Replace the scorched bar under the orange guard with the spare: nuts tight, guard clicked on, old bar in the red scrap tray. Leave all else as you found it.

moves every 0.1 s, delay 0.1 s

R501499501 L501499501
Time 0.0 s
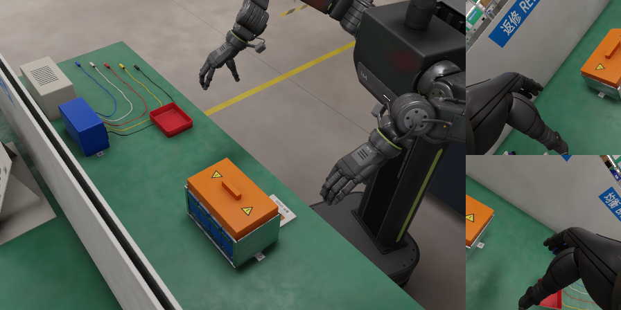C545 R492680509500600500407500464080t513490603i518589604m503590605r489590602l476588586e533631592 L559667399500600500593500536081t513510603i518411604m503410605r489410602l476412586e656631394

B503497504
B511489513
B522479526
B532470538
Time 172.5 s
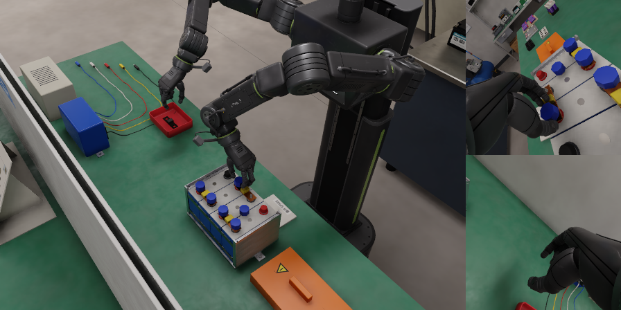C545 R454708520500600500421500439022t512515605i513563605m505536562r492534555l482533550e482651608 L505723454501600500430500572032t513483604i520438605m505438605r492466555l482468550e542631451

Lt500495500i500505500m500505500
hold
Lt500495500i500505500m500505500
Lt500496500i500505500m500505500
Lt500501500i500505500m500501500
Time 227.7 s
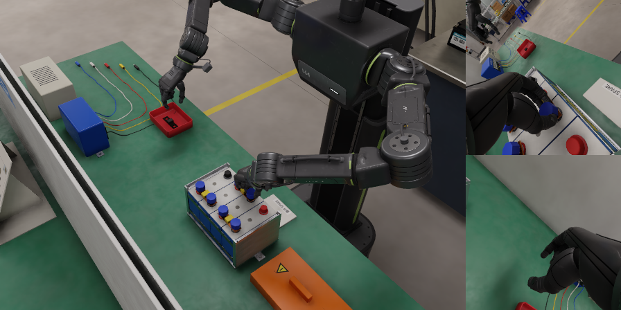C545 R454708520500600500421500439022t512515605i513563605m505536562r492534555l482533550e482651608 L514724443501600497530497405019t516475604i520444605m505443605r492464547l482465543e586656406

Re500499500 L500499502503577500500t494488496i499506498e437496526
L500500503503577499500e428471538
L500499502502568499500e427452548
L499498501501547499500
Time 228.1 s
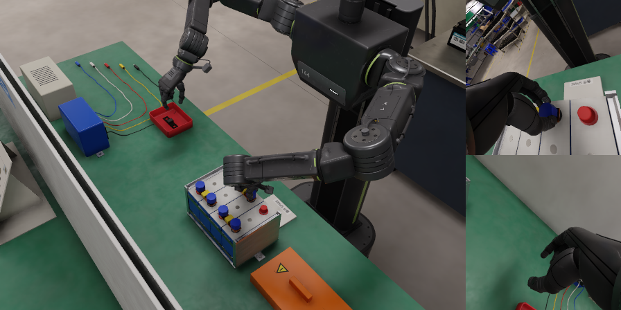C545 R455708519500600500421500439022t512515605i513563605m505536562r492534555l482533550e482651608 L514724443499600500451500413019t514477604i520446604m505444604r492464547l482465543e566650415

Lt496485496i500503500e469474527
hold
hold
hold
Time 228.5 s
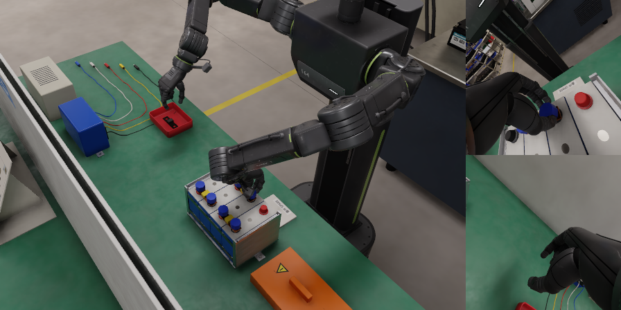C545 R454708519500600500421500439022t512515605i513563605m505536562r492534555l482533550e482651609 L514724443500600500433500426019t514476604i520445605m506443605r492464547l482465543e559643422

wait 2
Lt498492498i499503499m500504499
L500498502500496500500t500499500i500501500m500501500
L501496502500477500500t500501500i500499500m500499500e518509484
L501494502500454500500t499501500i500498500m500498500e539514470
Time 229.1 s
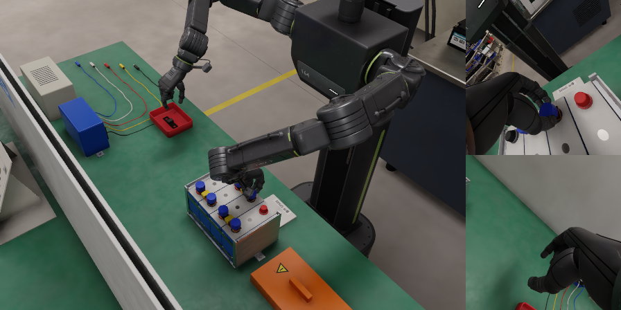C545 R454708520500600500421500439022t512515605i513563605m505536562r492534555l482533550e482651609 L514723443500600500434500425021t515477605i521444605m506442605r492464547l482465543e560643421

L501495501500436500500t499501500i500498500m500498500e556523461
L502496500501428500500t499501500i500498500m500497500e565523462
L502497499501424501500t500502500i500497500m500497500e566518468
L502497500501423501500t501502499i500497500m500498500
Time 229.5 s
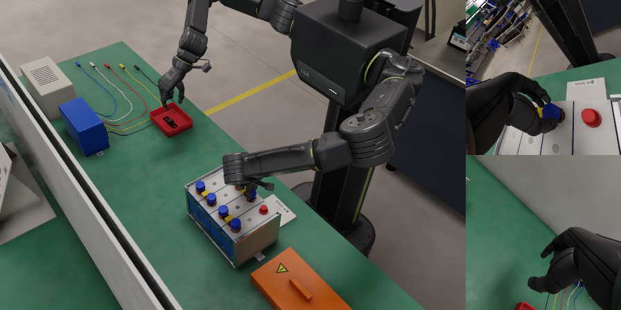C545 R454708520500600500421500439022t512515605i513563605m505536562r492534555l482533550e482650609 L514723443501600498493498400027t513480605i521441605m506440605r492464547l482465543e578649409

L501497500501424501500t501502499r500501501l500500501
L500498501501427502500t500502500l501502502
L500498502502439502500i499499500r500500504l500502504
L501497502502454503500r500501503l500501503e493448515
